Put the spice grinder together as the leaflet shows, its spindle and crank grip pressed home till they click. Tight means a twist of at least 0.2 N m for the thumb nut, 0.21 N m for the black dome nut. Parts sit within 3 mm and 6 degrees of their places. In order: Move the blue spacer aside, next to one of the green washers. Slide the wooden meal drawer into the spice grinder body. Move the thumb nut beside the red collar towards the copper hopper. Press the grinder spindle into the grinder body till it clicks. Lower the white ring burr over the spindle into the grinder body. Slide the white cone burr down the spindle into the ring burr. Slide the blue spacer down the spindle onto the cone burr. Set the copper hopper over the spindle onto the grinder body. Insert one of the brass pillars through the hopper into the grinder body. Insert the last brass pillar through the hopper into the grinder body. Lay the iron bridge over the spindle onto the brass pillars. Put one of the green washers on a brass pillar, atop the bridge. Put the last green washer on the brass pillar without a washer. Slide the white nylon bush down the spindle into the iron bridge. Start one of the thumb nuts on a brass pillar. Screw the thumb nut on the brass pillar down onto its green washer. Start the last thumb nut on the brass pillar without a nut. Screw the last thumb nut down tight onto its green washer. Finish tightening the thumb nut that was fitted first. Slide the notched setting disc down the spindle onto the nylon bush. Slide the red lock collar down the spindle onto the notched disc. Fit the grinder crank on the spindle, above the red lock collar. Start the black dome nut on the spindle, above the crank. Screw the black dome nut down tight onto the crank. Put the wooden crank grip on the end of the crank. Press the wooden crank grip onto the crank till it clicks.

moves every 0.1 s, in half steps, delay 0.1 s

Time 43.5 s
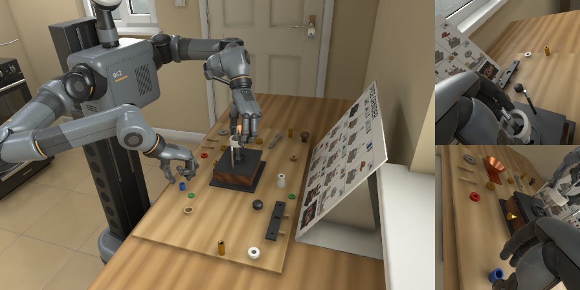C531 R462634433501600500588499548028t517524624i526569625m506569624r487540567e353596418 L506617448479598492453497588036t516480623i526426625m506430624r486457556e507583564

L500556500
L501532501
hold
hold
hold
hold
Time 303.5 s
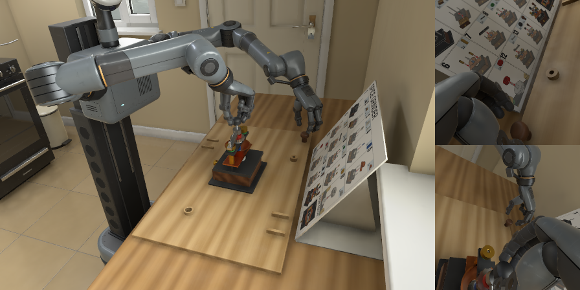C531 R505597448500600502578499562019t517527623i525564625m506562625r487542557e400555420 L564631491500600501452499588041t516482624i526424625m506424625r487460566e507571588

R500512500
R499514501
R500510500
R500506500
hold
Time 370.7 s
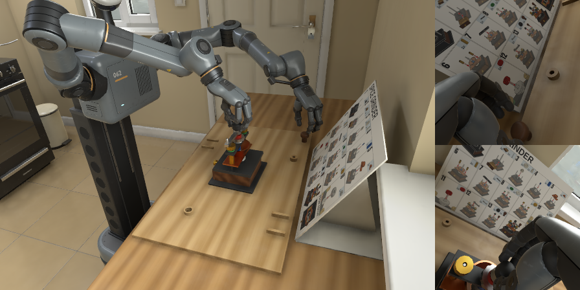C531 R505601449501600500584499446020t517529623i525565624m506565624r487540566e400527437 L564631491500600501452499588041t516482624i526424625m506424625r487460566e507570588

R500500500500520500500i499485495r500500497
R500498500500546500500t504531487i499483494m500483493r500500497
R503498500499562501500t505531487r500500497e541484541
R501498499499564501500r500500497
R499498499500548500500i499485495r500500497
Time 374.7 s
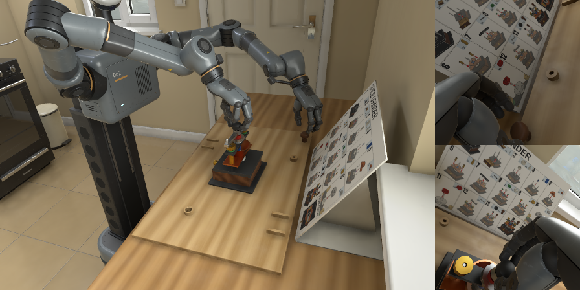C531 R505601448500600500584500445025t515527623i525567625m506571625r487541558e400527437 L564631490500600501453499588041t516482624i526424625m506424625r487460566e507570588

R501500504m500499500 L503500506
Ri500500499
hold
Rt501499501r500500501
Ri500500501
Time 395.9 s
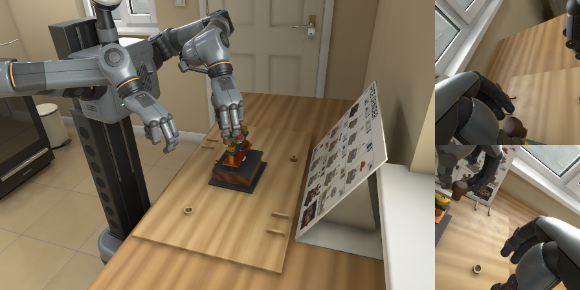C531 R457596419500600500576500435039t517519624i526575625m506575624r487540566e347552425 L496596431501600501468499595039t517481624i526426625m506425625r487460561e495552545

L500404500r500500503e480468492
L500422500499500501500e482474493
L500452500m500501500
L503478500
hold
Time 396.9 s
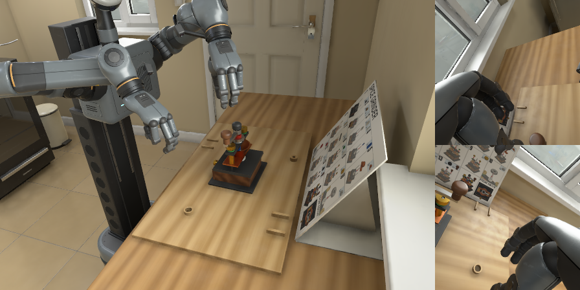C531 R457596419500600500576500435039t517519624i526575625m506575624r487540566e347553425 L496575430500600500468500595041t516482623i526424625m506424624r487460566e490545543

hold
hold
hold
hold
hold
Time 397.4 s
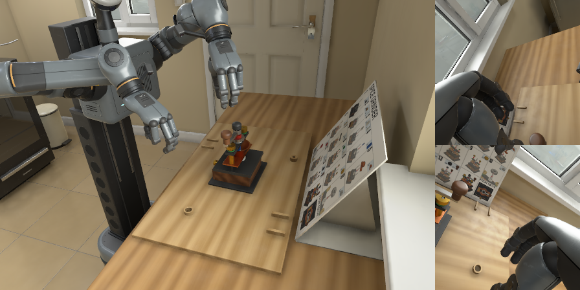C531 R457596419500600500576500435039t517519624i526575625m506575624r487540566e347553425 L496575430500600500468500595041t516482623i526424625m506424624r487460566e490545543

done
